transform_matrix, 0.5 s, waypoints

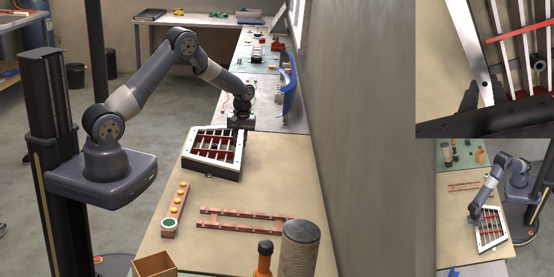R 365 457 838, -2 1 -100, -96 -29 1, 25. Camera 864 -977 1579, -37 82 -43, 91 42 2
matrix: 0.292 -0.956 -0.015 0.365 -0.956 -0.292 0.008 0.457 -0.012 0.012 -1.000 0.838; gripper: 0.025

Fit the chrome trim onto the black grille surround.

matrix: 0.292 -0.956 -0.021 0.365 -0.956 -0.292 0.005 0.458 -0.011 0.019 -1.000 0.847; gripper: 0.039
